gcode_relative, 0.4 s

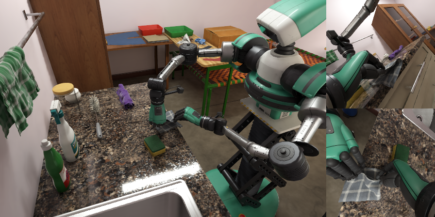R 527 -127 189, -14 -53 -84, 21 81 -55, 0, tips 13 58 118, 22 51 125, 5 39 121, -13 47 121, -28 49 109. L 433 -139 180, 54 -56 -63, -38 50 -78, 0, tips 15 -44 125, 22 -54 127, 2 -49 126, -13 -47 121, -27 -49 109. Base. Camera 772 635 826, -26 -78 -57, -95 33 -1

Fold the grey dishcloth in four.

T1 G91 G1 X-1.1 Y9.2 Z-9.9 A-2.8 B0.3 C-0.9 S0.0
T2 G91 G1 X-1.5 Y9.4 Z-12.6 A-3.7 B0.0 C-1.5 S0.2
